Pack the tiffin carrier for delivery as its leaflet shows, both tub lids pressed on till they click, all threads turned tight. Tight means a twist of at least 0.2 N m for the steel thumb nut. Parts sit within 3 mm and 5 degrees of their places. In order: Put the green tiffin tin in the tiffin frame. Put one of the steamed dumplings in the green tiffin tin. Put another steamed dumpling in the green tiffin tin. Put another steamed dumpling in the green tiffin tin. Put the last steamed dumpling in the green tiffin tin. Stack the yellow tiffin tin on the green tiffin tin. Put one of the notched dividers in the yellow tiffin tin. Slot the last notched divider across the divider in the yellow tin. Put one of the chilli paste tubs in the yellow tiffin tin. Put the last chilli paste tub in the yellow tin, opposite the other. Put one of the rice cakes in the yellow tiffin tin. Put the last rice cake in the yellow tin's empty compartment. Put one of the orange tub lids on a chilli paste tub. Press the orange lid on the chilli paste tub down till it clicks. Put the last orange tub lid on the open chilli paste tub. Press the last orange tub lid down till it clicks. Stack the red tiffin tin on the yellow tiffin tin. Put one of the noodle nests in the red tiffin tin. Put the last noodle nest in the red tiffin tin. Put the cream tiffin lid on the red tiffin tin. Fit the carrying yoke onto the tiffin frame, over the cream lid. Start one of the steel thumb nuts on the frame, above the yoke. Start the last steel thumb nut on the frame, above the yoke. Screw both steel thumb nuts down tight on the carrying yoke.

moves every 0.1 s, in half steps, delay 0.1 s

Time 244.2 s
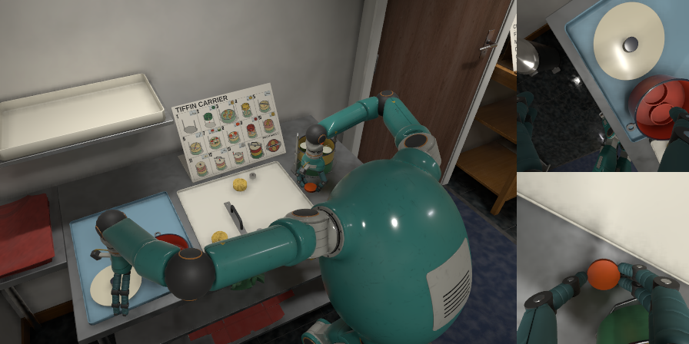C540 R548758533500600500419500558043t500470646i512529646m488530647e615690564 L411737410500600500510500599126t500596631i512405633m488405633e466659362

R500494500
R500492500
hold
hold
hold
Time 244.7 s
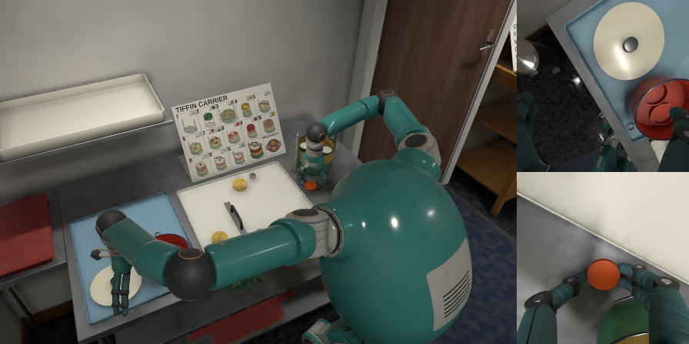C540 R548756533500600500419500558043t500470646i512529646m488530647e615689565 L411737410500600500510500599126t500596631i512405633m488405633e466659362

R500476500
R502450501
R506426502500498500500
R514412507
R523404525500496500500e539438497
